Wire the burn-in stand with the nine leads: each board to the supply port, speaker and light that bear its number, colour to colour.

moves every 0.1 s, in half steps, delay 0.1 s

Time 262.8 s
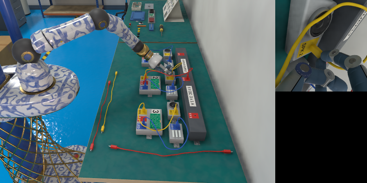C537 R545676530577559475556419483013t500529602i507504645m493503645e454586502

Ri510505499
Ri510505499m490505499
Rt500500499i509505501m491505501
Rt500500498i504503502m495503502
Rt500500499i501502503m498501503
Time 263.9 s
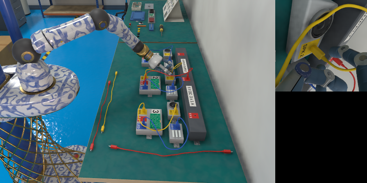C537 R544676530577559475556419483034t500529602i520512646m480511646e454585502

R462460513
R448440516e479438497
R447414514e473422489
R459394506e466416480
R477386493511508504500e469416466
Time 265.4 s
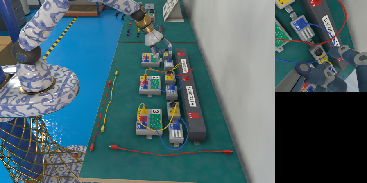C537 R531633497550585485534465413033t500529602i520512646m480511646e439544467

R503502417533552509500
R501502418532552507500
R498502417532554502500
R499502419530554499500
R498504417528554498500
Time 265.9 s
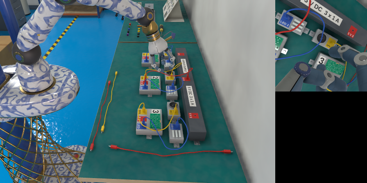C537 R531634474539592492488497401033t500529602i520512646m480511646e437544454

R500504416529554495500e487498458
R500504416530554493500
R497504415529552491500
R497502415528552489500
R497500413529552486500
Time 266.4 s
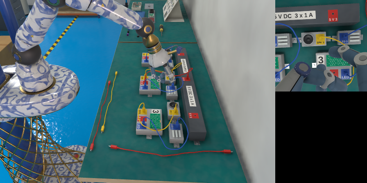C537 R531635449543590498439527426033t500529602i520512646m480511646e432542442

R497500410531548485500
R498500406533546485500
R499498403532546483500e472510440
R498492402532542483500e470512441
R496486398530538484500
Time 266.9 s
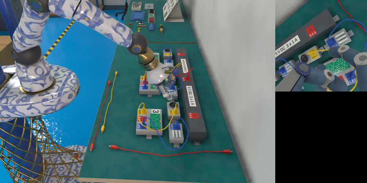C537 R531634426554584503421552466033t500529602i520512646m480511646e426543431

R499484403526532485500
R500482416522524490500
R500484438511512495500
R500490462
R499496485500500500500
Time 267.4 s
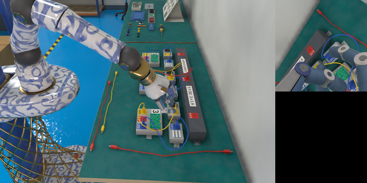C537 R531630404562578505422562494033t500528602i520512646m480511646e420548417

R500498496
hold
hold
B502500500
B507500500
B515500500
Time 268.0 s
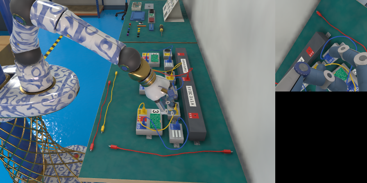C537 R531629403562578505422563494033t500529602i520512646m480511646e421548417

B523500500
B529500500
B534500500
B538500500
B541499500
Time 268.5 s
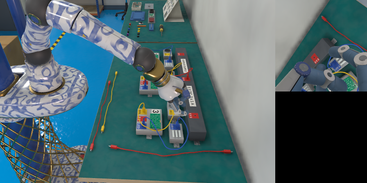C537 R544629402562578505422563494033t500529602i520512646m480511646e433548416

B541499500
B540500500
B537500500
B533500500
B528500500
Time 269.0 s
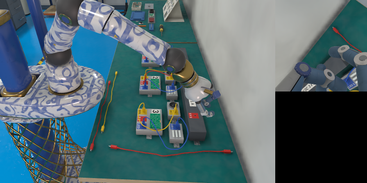C537 R568630401562578505422562494033t500529602i520512646m480511646e458548415

B521500500
B513500500
B506500500
hold
hold
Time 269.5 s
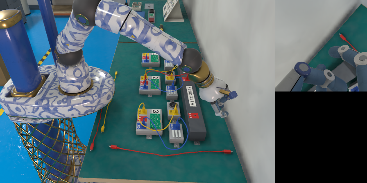C537 R576630400562578505422562494033t500528602i520512646m480511646e465548414

hold
hold
R500512500
R500528500
R500554500
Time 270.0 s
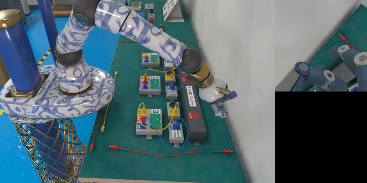C537 R576631400562578505422563494033t500529602i520512646m480511646e465549413

R500580500
R500600500
R501614502
R500616500
R501614502
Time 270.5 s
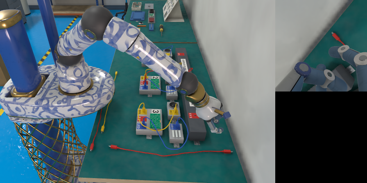C537 R576657400562578505422562494033t500529602i520512646m480511646e473562407

R506604499
R511588499
R513560500
R512534501
R506514499
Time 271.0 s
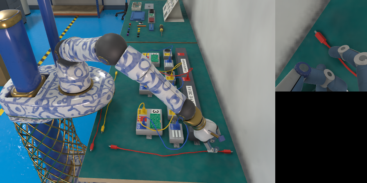C537 R579679400562578505422562494033t500528602i520512646m480511646e479575404

R502504499
hold
hold
R517504499
R532510498499502498500
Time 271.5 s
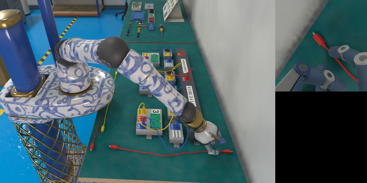C537 R580681400562578505422563494033t500529602i520512646m480511646e480577404

R537514498
R532514498
R527516496500502500500
R523518498
R513522498
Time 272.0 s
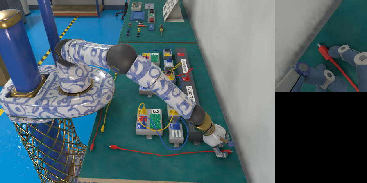C537 R589686399563578504422563495033t500529602i520512646m480511646e487586407

R503520501
R500512500
Rm499502501
Ri501505502m499505502
Ri502507503m498507503
Ri488498501m512498501
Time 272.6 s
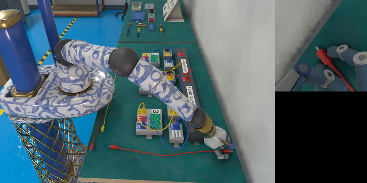C537 R590688399563578504423563495031t500529602i519509646m481509646e488588407

Ri486496498m514496498
Ri484496497m516496497
Ri482495492m518494492
Ri479495489m520494489
Rm520495489
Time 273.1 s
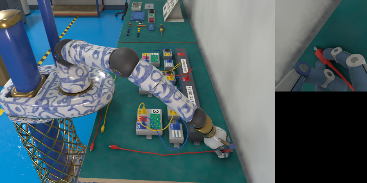C537 R590688399563578504423563495019t500529602i511504647m489504646e488588407

Rm520497490
hold
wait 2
Ri484494489m516494489
Ri483493489m517493489
hold
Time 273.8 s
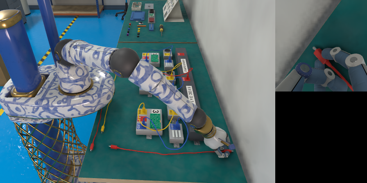C537 R590689399563578504422563495018t500529602i511503646m489503646e488588407

Ri483498491m516498491
hold
Ri484498491m516498491
Rm516497491
hold
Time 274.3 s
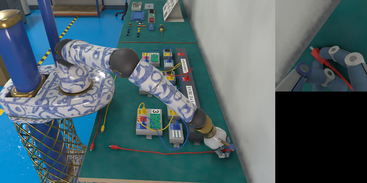C537 R590689399563578504422563495018t500528602i511499644m489500644e488588407

hold
R500486500
R498470501e492480497
R497448504492494502500
R495432509481488507500
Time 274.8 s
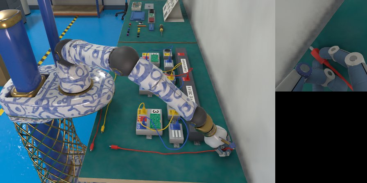C537 R589684399563578503422563494018t500529602i511499644m489499644e487583408

R492430517467478515500
R490436520457470521500
R489442523453466522500
R490448525452464525500
R486458527453462527500
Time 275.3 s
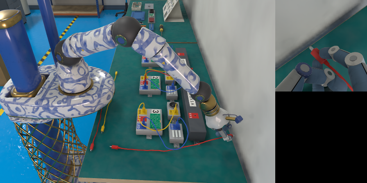C537 R587669404553584491421546460018t500528602i511499644m489499644e491567424

R483466530455460526500e510466573
R480472534456460528500e507472570
R480478536456460528500e507478572
R479486541456458528500
R478490542457458527500
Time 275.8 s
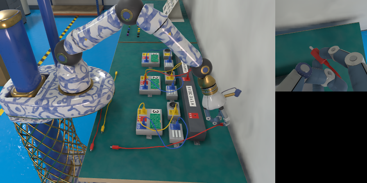C537 R582660411540587471438503422018t500529602i511499644m489499644e493557444

R475494541457458525500
R474498543457458525500
R475498545455460526500
R474500543455462526500
R471500547455464526500e496508580
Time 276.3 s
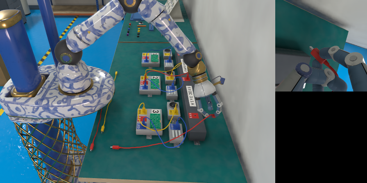C537 R574658423536578449481453414018t500528602i511499644m489499644e493555470

R468500550453464527500e493510579
R467500556451466528500
R466502558453470527500
R470518549458478524500
R476534538466484521500
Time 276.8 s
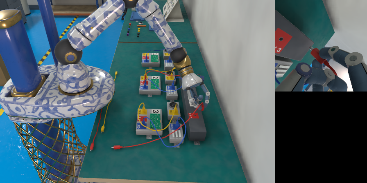C537 R565658437538561430521421443018t500529602i511499644m489499644e490560491

R487538519479492512500
R496532506
R500518500500500500500
hold
hold
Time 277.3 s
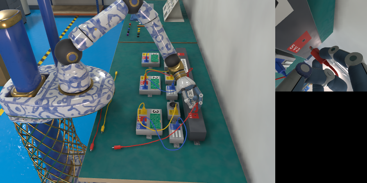C537 R563666441538554425529416455018t500528602i511499644m489499644e492566496

hold
R499500498
hold
hold
hold
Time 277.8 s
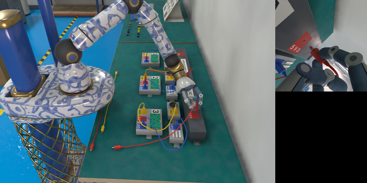C537 R563666441538554425529416454018t500529602i511499644m489499644e492566496

R501508502496500500500
R500516504491500500500
R500518504
R501514502497500499500
R500510500
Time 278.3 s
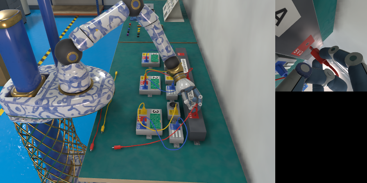C537 R563669441538551423529414458018t500528602i511499644m489499644e493570498

R500510500
R498514501
R498516501
R500512500
hold
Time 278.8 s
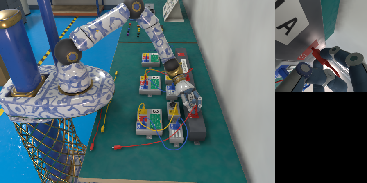C537 R563671442538550422528414458018t500529602i511501644m489500644e494573499

hold
Ri502502499m499502498
Ri509505499m491505499
Ri510505498m490505498
Rt500500499i510505498m490505498
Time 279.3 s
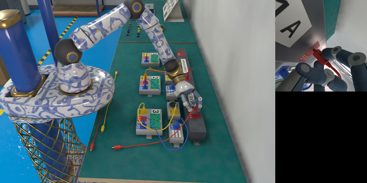C537 R563672442538550422529414458024t500528602i516504643m485504643e494574499

Ri507506502m492506502
Ri501505504m498505504
R500500500i498503504m501503504
Rt500500501m503501502
Rm503500501
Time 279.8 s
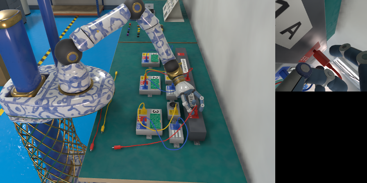C537 R563672441538550422529414458036t500529601i522511646m478511646e494574499

hold
hold
R498490501505500502500
R496480502509500505500
R496478502512500506500m500501500
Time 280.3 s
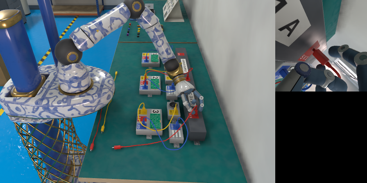C537 R562671442537554424530416455033t500529602i520511646m480511646e494570497

R498480501512500506500
R498486501
R498496501504500503500
hold
R501500497500500500500
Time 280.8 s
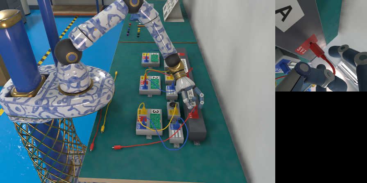C537 R562668442535559428533420450034t500529602i520511646m480512646e493565494

Ri491496500m508495500
R500498500i486493497m514492497
Ri485492496m515491496
Ri485492494m515491494
Ri486492493m513493493
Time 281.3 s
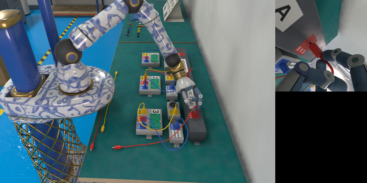C537 R562668442536559427533419451016t500529602i509505645m491505645e493565494

Ri483492491m517492490
Ri484494491
Ri485495492m517495491
hold
Rt500500499
hold
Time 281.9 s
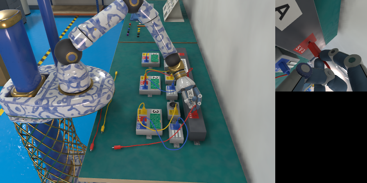C537 R562667442536559427533419451014t500529601i508502644m492501645e492565494

hold
R500510500
R500514500
R502516499
R505516497
R505516496
R504518498
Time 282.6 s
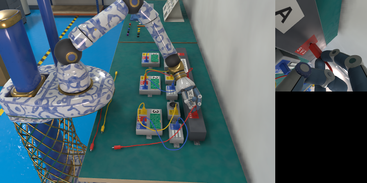C537 R562668442536558427532419451015t500529601i507505645m491503645e493566494

R503524501t500500501
R499528503t500499500i486490491m517492490
R498522501t500500499i486491491m517492490
R500520500
hold
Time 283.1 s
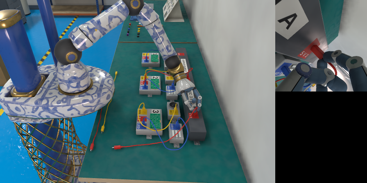C537 R562670443536558427532419451017t500528601i508509646m492507646e494568495

Rt500500501
R503516496
R505510496
R504502494
R504496494
R503496496
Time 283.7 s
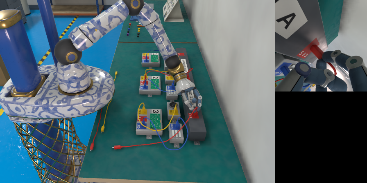C537 R563670442536558427532419451014t500528602i507505645m492503645e493567494

R502498499
R500500500t500500499i486496492m516497491
hold
Rm515498492
Rt500500501i502502499m497503500
Ri510506499m490506499
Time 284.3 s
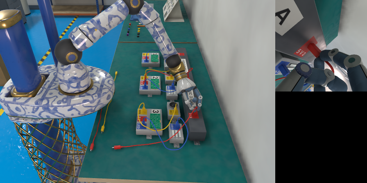C537 R563669442536559427533419451013t500528601i508502645m492500645e493566494

hold
Ri510505499m490506499
Ri508506501m491507502
Ri504504502m495505503
Rt500500499i501503503m499503503
